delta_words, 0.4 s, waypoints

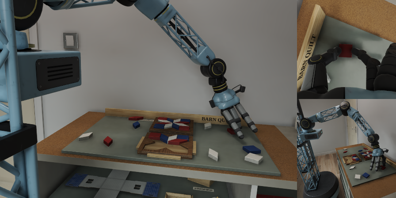R 386 344 1076, 42 90 6, 13 0 -99, 30, tips 0 -28 176, 30 123 158, 0 25 178, -30 125 157. Camera 391, 1 21 98, 100 -2 0

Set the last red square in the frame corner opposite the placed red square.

R left 1 down 1 close 9t500505500i500502498m500495500r500500500
